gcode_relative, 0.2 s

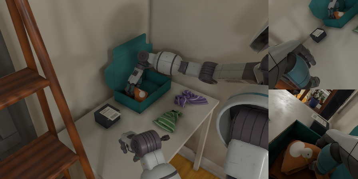R 862 -160 64, 3 4 -100, -1 100 4, 13, tips 23 46 152, 29 78 154, 5 80 153. L 467 298 166, 9 -2 -100, -97 24 -9, 39, tips 21 -28 153, 30 -88 155, 6 -88 154. Base. Camera 7 776 999, 55 -60 -58, -74 -67 -1

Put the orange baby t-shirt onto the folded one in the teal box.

T1 G91 G1 X-0.2 Y0.2 Z-11.8 A0.1 B0.6 C0.1 S0.0
T2 G91 G1 X0.0 Y0.0 Z0.0 A0.0 B0.0 C0.0 S39.2
